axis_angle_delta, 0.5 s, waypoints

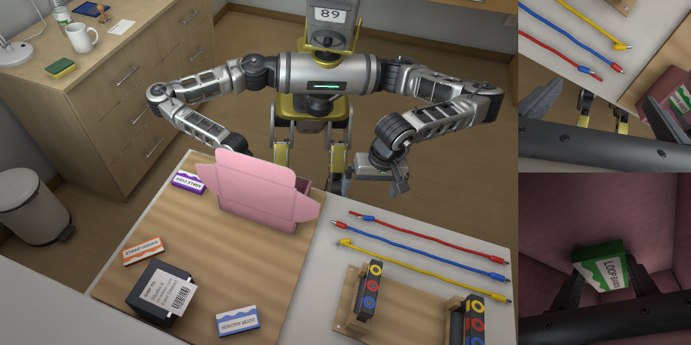R 395 -170 752, 31 45 -84, -82 57 0, 55. L 458 87 913, 0 0 -100, 0 -100 0, 110. Base. Camera 951 -162 1595, -62 -3 -78, -5 100 -1

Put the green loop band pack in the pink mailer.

right position: -0.1 0.1 0.4; rotation: 0.14 -0.59 0.79 1.0; gripper: 7.0
left position: 0.0 0.0 0.0
